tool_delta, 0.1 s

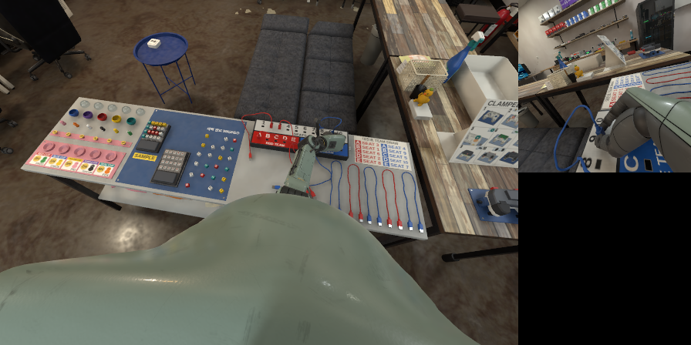R 368 833 657, 18 60 78, 97 3 -25, 1, tips 20 41 149, 22 69 150, 9 54 76, -13 52 68. Base. Camera 891, 0 88 47, 100 0 0

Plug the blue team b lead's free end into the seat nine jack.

R496501500509491493499t499514496i502487495m500500499r500500500 B500500500
